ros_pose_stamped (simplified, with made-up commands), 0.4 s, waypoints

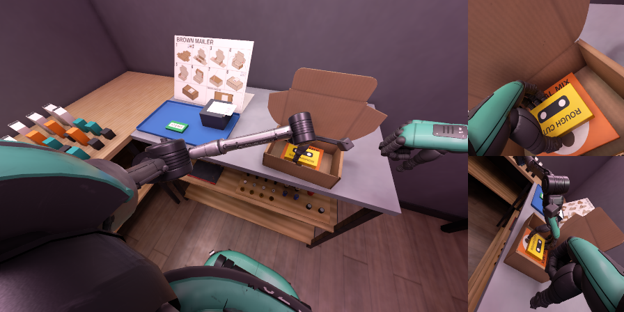R 503 -184 945, 14 18 -97, 11 98 19, 16, tips 12 2 126, 20 32 79, 6 34 78, -9 31 73, -19 32 68. L 545 10 834, 1 0 -100, -100 2 -1, 63, tips 15 -6 125, 21 -85 125, 4 -85 125, -13 -85 122, -27 -81 109. Base. Head 26 45. Camera 129 36 1283, 54 31 -78, 44 -90 -6
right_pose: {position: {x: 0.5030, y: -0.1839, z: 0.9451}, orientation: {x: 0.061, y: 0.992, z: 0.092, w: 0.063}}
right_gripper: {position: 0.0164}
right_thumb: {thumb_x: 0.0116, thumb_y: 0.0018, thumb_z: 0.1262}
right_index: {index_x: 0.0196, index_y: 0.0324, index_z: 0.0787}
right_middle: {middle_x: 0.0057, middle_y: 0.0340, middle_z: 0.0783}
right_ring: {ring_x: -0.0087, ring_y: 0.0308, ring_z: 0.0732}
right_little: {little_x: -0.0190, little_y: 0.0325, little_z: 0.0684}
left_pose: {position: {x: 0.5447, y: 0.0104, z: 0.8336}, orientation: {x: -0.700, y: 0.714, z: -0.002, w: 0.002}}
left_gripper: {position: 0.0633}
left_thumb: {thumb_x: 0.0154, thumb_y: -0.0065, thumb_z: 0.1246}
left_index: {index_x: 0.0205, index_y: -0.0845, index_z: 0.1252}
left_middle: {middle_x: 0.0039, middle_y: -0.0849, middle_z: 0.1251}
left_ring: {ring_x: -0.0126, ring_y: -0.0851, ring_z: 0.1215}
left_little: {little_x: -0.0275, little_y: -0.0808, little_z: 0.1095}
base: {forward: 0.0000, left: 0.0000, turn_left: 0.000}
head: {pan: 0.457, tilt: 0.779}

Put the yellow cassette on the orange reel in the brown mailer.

right_pose: {position: {x: 0.5029, y: -0.1839, z: 0.9452}, orientation: {x: 0.061, y: 0.992, z: 0.093, w: 0.063}}
right_gripper: {position: 0.0161}
right_thumb: {thumb_x: 0.0121, thumb_y: 0.0020, thumb_z: 0.1263}
right_middle: {middle_x: 0.0057, middle_y: 0.0332, middle_z: 0.0786}
right_ring: {ring_x: -0.0094, ring_y: 0.0308, ring_z: 0.0737}
right_little: {little_x: -0.0177, little_y: 0.0323, little_z: 0.0685}
left_pose: {position: {x: 0.5443, y: 0.0102, z: 0.8331}, orientation: {x: -0.700, y: 0.714, z: -0.002, w: 0.004}}
left_gripper: {position: 0.0693}
left_thumb: {thumb_x: 0.0154, thumb_y: -0.0029, thumb_z: 0.1246}
left_index: {index_x: 0.0206, index_y: -0.0875, index_z: 0.1253}
left_middle: {middle_x: 0.0038, middle_y: -0.0885, middle_z: 0.1253}
left_ring: {ring_x: -0.0128, ring_y: -0.0883, ring_z: 0.1216}
left_little: {little_x: -0.0275, little_y: -0.0840, little_z: 0.1095}
head: {pan: 0.446, tilt: 0.778}
